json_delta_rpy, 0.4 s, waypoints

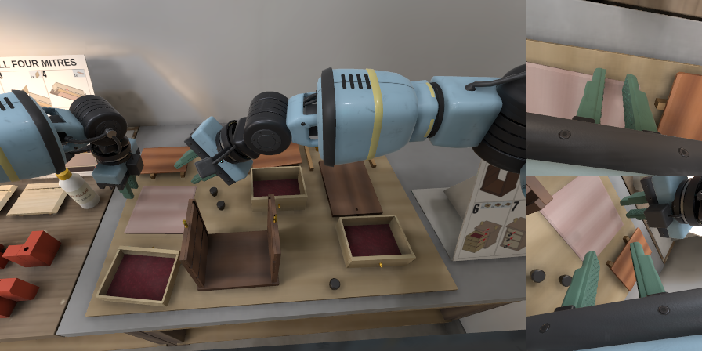R 508 125 158, 17 74 -65, 28 60 75, 34. L 555 302 44, 1 15 -99, 100 -6 0, 20. Base. Head -3 50. Camera 185 -4 519, 64 -3 -77, -5 -100 0

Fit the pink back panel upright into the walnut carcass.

{"right": {"position": {"x": 8.1, "y": 13.9, "z": -86.5}, "rotation": {"roll": -1.2, "pitch": -7.0, "yaw": 14.9}}, "left": {"position": {"x": 0.1, "y": -0.1, "z": -0.1}}, "base": {"forward": 0.0, "left": 0.2, "turn_left": 0.0}, "head": {"pan": -0.1, "tilt": 0.0}}
